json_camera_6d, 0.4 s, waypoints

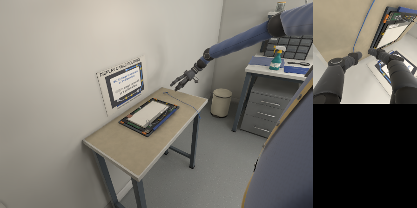R 158 -125 1267, -70 69 18, -37 -13 -92, 48, tips 0 -19 180, 15 18 178, -15 84 179. Base. Camera 1468, -5 -85 -52
{"arm": {"position": [0.158, -0.125, 1.267], "rotation": [0.612, 0.713, -0.342, -0.365, -0.128, -0.922], "gripper": 0.048, "thumb": [0.000, -0.019, 0.180], "index": [0.015, 0.018, 0.178], "middle": [-0.015, 0.084, 0.179]}, "base": [0.000, 0.000, 0.000]}

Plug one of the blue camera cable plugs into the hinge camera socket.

{"arm": {"position": [0.261, -0.072, 1.170], "rotation": [0.531, 0.529, -0.662, -0.581, -0.342, -0.739], "gripper": 0.048, "thumb": [0.000, -0.020, 0.181], "index": [0.015, 0.018, 0.177], "middle": [-0.015, 0.084, 0.179]}, "base": [0.000, 0.000, -0.001]}
